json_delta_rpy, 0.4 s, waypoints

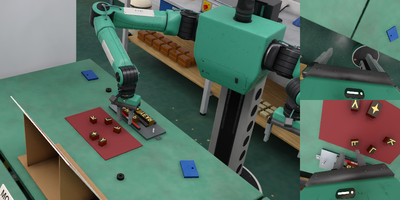R 539 -204 58, -1 1 -100, 31 -95 -1, 36. L 468 424 233, 0 0 -100, 0 -100 0, 110. Base. Camera 1671 721 1055, -70 -50 -52, -62 78 9

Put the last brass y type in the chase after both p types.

{"right": {"position": {"x": 67.9, "y": 1.0, "z": -0.7}, "rotation": {"roll": -0.1, "pitch": -0.2, "yaw": -48.3}}, "left": {"position": {"x": 0.1, "y": 0.1, "z": -0.5}}, "base": {"forward": 0.1, "left": 0.1, "turn_left": 0.0}}
